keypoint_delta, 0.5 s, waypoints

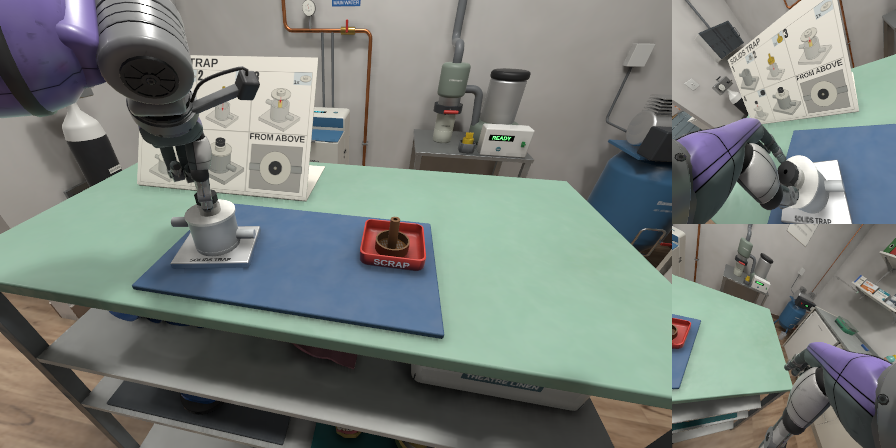R 249 109 97, 0 100 0, 73 0 68, 96, tips 15 -12 123, 21 106 124, 4 106 125, -13 107 122. L -197 211 391, 0 100 0, 47 0 -88, 22, tips 15 -21 124, 15 -73 126, 7 -43 74, -10 -40 66. Head 22 34. Camera 325, 0 56 83, 100 0 0

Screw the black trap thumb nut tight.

R500500500 L501500501508499519490499481t501494500i500508500m500500499r500500500
